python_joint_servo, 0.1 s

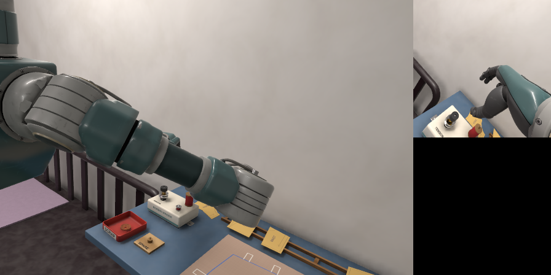R joints 50 50 -73 129 -5 -64 75, 534 -58 1107, 53 12 -84, 82 19 54, 70, tips 15 4 124, 24 89 126, 6 89 126, -10 41 66, -21 39 60. Torso joints 852. Base. Camera -248 -533 1471, 88 37 -29, 41 -90 11
arm.servo_j([0.870, 0.881, -1.283, 2.248, -0.084, -1.116, 1.317])
arm.gripper.move(0.070)
arm.move_thumb(0.015, 0.004, 0.124)
arm.move_index(0.024, 0.089, 0.126)
arm.move_middle(0.006, 0.089, 0.126)
arm.move_ring(-0.010, 0.041, 0.066)
arm.move_little(-0.021, 0.039, 0.060)
torso.move(0.852)
base.move(0.000, 0.000, 0.000)

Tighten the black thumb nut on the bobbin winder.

finish()
